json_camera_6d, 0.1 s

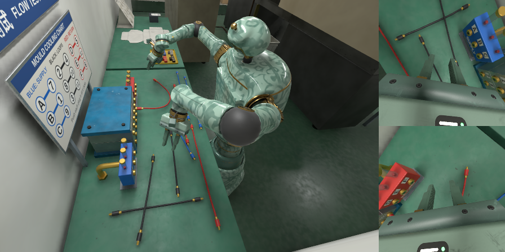R -258 -395 1148, -50 42 76, 44 -64 63, 34. L -83 78 712, -29 89 36, -88 -39 25, 34. Base. Camera 790, 9 -67 -74
{"right": {"position": [-0.258, -0.395, 1.148], "rotation": [-0.748, -0.650, -0.134, 0.440, -0.637, 0.634], "gripper": 0.034}, "left": {"position": [-0.083, 0.078, 0.712], "rotation": [-0.369, 0.248, -0.896, -0.883, -0.393, 0.255], "gripper": 0.034}, "base": [0.000, 0.000, 0.000]}

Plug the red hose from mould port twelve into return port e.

{"right": {"position": [-0.259, -0.400, 1.202], "rotation": [-0.699, -0.711, -0.072, 0.538, -0.590, 0.602], "gripper": 0.034}, "left": {"position": [-0.083, 0.078, 0.712], "rotation": [-0.369, 0.247, -0.896, -0.884, -0.393, 0.255], "gripper": 0.034}, "base": [0.000, 0.000, 0.000]}
